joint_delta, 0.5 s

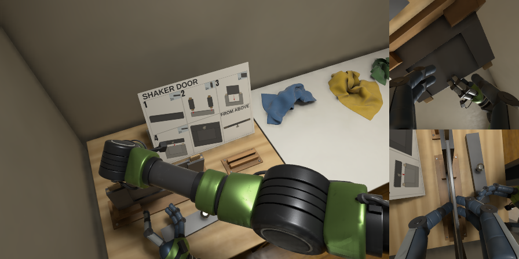R joints -59 53 27 143 68 49, 479 286 178, -3 -32 -95, -97 -23 11, 3, tips 0 -10 144, 12 10 147, -12 10 147. L joints -31 -23 72 -112 -101 10, 379 287 128, 94 34 2, -28 74 61, 67, tips 0 42 145, 12 -42 146, -12 -42 147. Torso joints 800. Camera 152 217 858, 57 -8 -82, -12 -99 1

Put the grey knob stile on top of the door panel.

R500491526504514488551t500472501i500527500m500527500 L474442630533645358489t500497500i500505500m500506500
